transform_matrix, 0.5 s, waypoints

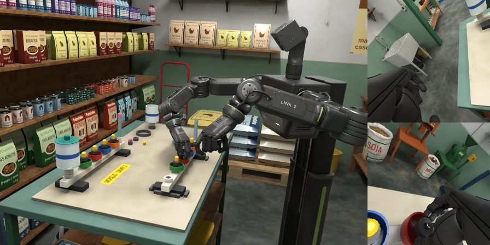R 514 0 103, 0 -1 -100, -39 92 -1, 36, tips 12 15 104, 20 63 105, 5 63 105, -8 34 55, -18 33 50. L 531 406 264, 0 0 -100, -98 -20 1, 28, tips 13 -11 90, 13 -67 92, 5 -37 62, -9 -34 55, -18 -33 50. Base. Camera 814 1207 598, -23 -93 -28, -97 23 5
right matrix: -0.923 -0.385 -0.001 0.514 -0.385 0.923 -0.010 0.000 0.004 -0.009 -1.000 0.103; gripper: 0.036; thumb: 0.012 0.015 0.104; index: 0.020 0.063 0.105; middle: 0.005 0.063 0.105; ring: -0.008 0.034 0.055; little: -0.018 0.033 0.050
left matrix: 0.196 -0.981 -0.005 0.531 -0.981 -0.196 -0.004 0.406 0.003 0.005 -1.000 0.264; gripper: 0.028; thumb: 0.013 -0.011 0.090; index: 0.013 -0.067 0.092; middle: 0.005 -0.037 0.062; ring: -0.009 -0.034 0.055; little: -0.018 -0.033 0.050
base: 0.000 0.000 0.000

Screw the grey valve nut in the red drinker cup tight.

right matrix: -0.724 -0.690 -0.001 0.513 -0.690 0.724 -0.003 0.001 0.003 -0.001 -1.000 0.104; thumb: 0.012 0.014 0.104; ring: -0.008 0.034 0.056; little: -0.018 0.032 0.050
left gripper: 0.029; thumb: 0.012 -0.011 0.090; index: 0.013 -0.068 0.092; little: -0.018 -0.033 0.049
